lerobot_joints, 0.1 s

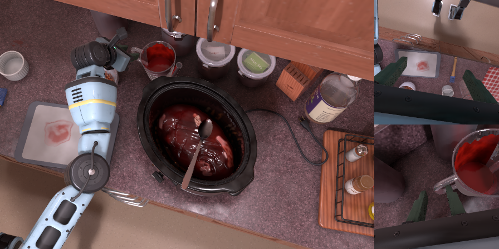R joints 99 15 -62 44 -144 70 48, 786 -258 86, 59 -22 -78, -36 -93 -1, 36. L joints 150 2 -75 89 129 -103 97, 293 -59 371, 0 0 -100, 0 100 0, 110. Torso joints 450. Camera 285 -601 1108, 30 9 -95, 28 -96 -1
{"right_j1.pos": 99.1, "right_j2.pos": 15.1, "right_j3.pos": -62.1, "right_j4.pos": 43.9, "right_j5.pos": -143.9, "right_j6.pos": 70.4, "right_j7.pos": 48.2, "right_grip.pos": 33, "left_j1.pos": 149.6, "left_j2.pos": 2.4, "left_j3.pos": -75.1, "left_j4.pos": 89.4, "left_j5.pos": 129.3, "left_j6.pos": -103.4, "left_j7.pos": 97.1, "left_grip.pos": 100, "t1.pos": 449.9}

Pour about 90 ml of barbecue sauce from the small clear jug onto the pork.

{"right_j1.pos": 99.2, "right_j2.pos": 12.2, "right_j3.pos": -62.3, "right_j4.pos": 36.0, "right_j5.pos": -143.8, "right_j6.pos": 65.5, "right_j7.pos": 45.9, "right_grip.pos": 31, "left_j1.pos": 149.6, "left_j2.pos": 2.3, "left_j3.pos": -75.1, "left_j4.pos": 89.4, "left_j5.pos": 129.3, "left_j6.pos": -103.4, "left_j7.pos": 97.1, "left_grip.pos": 100, "t1.pos": 449.9}
